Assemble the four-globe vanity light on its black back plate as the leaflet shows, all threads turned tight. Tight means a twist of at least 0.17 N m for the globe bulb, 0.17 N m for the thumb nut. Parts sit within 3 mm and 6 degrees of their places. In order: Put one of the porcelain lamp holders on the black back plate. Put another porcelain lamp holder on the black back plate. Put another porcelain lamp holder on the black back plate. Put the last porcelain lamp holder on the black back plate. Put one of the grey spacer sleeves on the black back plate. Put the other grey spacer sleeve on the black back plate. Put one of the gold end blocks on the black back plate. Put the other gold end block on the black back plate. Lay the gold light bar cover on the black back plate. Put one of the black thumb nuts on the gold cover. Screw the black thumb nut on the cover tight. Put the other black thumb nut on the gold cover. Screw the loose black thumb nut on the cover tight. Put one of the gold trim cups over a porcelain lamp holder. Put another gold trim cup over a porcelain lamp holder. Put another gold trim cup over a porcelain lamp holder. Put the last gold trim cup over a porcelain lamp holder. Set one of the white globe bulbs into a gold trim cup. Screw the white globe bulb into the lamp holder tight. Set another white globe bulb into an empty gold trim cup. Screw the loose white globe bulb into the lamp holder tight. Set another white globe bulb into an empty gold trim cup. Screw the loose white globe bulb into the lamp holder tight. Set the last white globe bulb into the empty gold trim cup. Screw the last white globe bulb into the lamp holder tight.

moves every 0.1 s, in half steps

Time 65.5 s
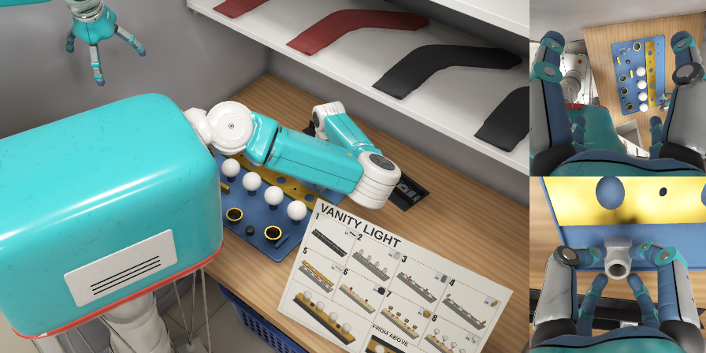C547 R543777508501600500491500600036t500476623i525500623m500525624r474500624e559706439 L423663484500593536504464593126t500573623i573500623m500427623r427500623e366604421

Rt500506500r507500500
Rt500506500i494500500m500494500r507500500
Rt500506500i494500500m500494500r507500500
Rt500506499i494500499m500494499r507500499
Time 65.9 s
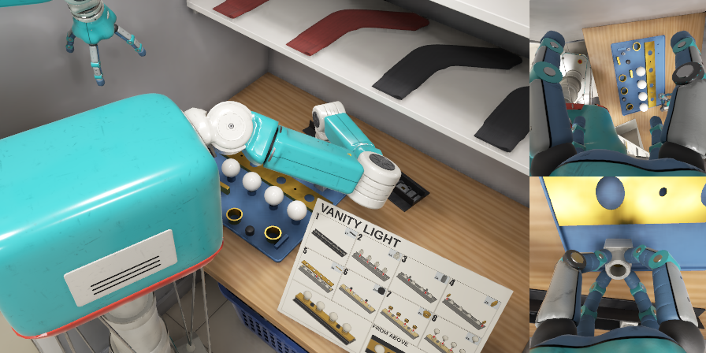C547 R543777508501600500491500600023t500483624i518500624m500519624r482500625e559706439 L423663484500593536504464593126t500573623i573500623m500427623r427500623e366604421

Rt500503498i496500498m500495498r506500497
Rt500507496i490500495m500489495r512500494
Rt500511494i484500491m500483491r517500490
Rt500513493i482500490m500482490r518500490
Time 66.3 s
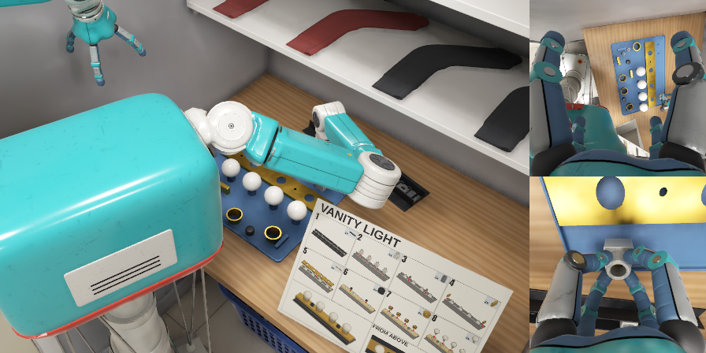C547 R543777508501600500491500600021t500483623i517500623m500518623r483500623e559706439 L423663484500593536504464593126t500573623i573500623m500427623r427500623e366604421

R500496500t500512494i483500491
R500486500m500483491
R502472499
R514460497500502500500
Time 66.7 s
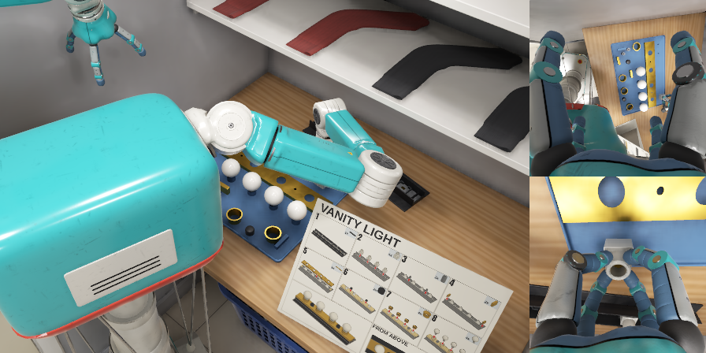C547 R544773508501600500491500600021t500484623i517500623m500518623r483500623e560705438 L423663484500593536504464593126t500573623i573500623m500427623r427500623e366604421

R529454495498504501500e503488485
R554460491497506502500e497504481
R575474491496506500500e490522487
R591484495494506501500e494518501
